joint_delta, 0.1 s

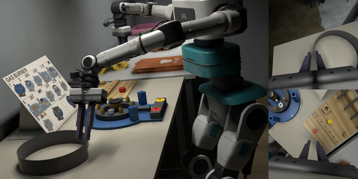R joints 113 85 -100 125 -81 99 30, 331 -369 178, 0 0 -100, 20 -98 0, 27. L joints 92 19 -112 51 -110 71 -91, 706 312 84, 36 43 -83, 76 -65 0, 20. Torso joints 345. Base. Camera 867 1586 587, -26 -92 -28, -94 31 -14

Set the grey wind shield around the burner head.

R500498499499500500502500 L485491498482497490504500 B500500500
